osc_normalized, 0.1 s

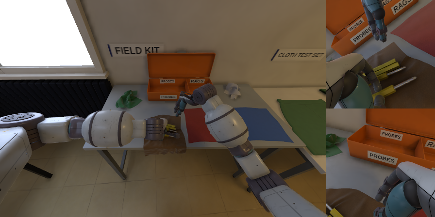R 715 -92 891, -15 37 -92, 99 0 -16, 15, tips 21 40 154, 30 75 155, 6 76 155. L 588 6 827, 0 0 -100, -99 10 0, 1, tips 24 -42 133, 27 -72 135, 9 -56 81. Base. Head 0 45. Camera 196 0 1447, 71 0 -71, 0 -100 0

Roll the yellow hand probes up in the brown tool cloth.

[0.000, 0.000, 0.000, 0.000, 0.000, 0.000, 0.75, 0.000, 0.000, 0.000, 0.000, 0.000, 0.000, 0.000, 0.000, 0.000, 0.002, 0.000, -0.011, 0.000, 0.000, 0.000, 1.00, 0.000, 0.000, 0.000, 0.000, 0.000, 0.000, 0.000, 0.000, 0.000, 0.000, 0.000, 0.000, 0.000, 0.000]
